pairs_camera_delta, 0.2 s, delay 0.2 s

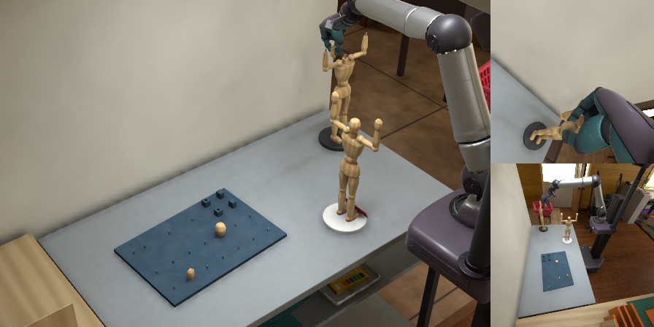R 257 -331 2226, 15 71 69, -63 -47 62, 3, tips 15 34 124, 16 60 125, 7 45 63, -10 43 56, -22 41 51. Base. Camera 1517, 0 -79 -61

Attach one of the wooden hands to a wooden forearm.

position x=+66 y=-77 z=+70 rotation rx=-0.1 ry=+0.0 rz=+0.4 grip=-3 thumb thumb_x=+2 thumb_y=+13 thumb_z=-4 index index_x=+2 index_y=-13 index_z=-5 middle middle_x=+0 middle_y=+0 middle_z=+0 ring ring_x=+0 ring_y=-1 ring_z=+0 little little_x=+0 little_y=+0 little_z=+0 | base forward=+0 left=+0 turn_left=+0.0
